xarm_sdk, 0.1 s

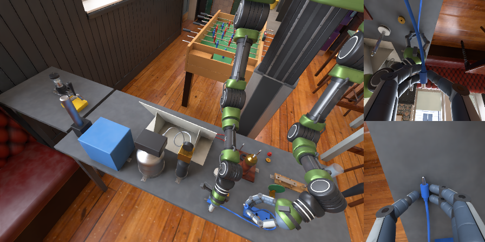R 645 69 17, 0 -1 -100, -98 -21 0, 20, tips 0 -19 146, 12 18 147, -12 16 147. L 652 179 226, 21 -70 -68, 96 29 -1, 8, tips 0 12 144, 12 -13 146, -12 -14 146. Base. Camera 952 16 862, -56 -33 -76, -60 80 10
right.set_servo_cartesian([645.1, 68.8, 17.2, 180.0, -0.3, -78.1])
right.set_gripper_position(132)
right.move_thumb(0.0, -19.2, 145.8)
right.move_index(11.5, 18.4, 147.1)
right.move_middle(-11.5, 16.5, 147.0)
left.set_servo_cartesian([651.9, 179.4, 225.8, -179.2, 47.3, 107.6])
left.set_gripper_position(57)
left.move_thumb(0.0, 12.0, 144.2)
left.move_index(11.5, -12.9, 146.0)
left.move_middle(-11.5, -14.2, 145.9)
base.move(0.0, 0.0, 0.0)

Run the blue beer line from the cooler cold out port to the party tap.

right.set_servo_cartesian([643.6, 68.0, 13.2, 179.7, -0.5, -78.1])
right.set_gripper_position(86)
right.move_thumb(0.0, -15.2, 145.8)
right.move_index(11.5, 15.4, 147.1)
right.move_middle(-11.5, 14.5, 147.0)
left.set_servo_cartesian([652.4, 179.6, 225.6, -179.2, 47.3, 107.6])
left.set_gripper_position(0)
left.move_thumb(0.0, -7.1, 134.7)
left.move_index(11.5, 2.3, 139.5)
left.move_middle(-11.5, 1.3, 139.5)
base.move(0.1, 0.0, 0.0)
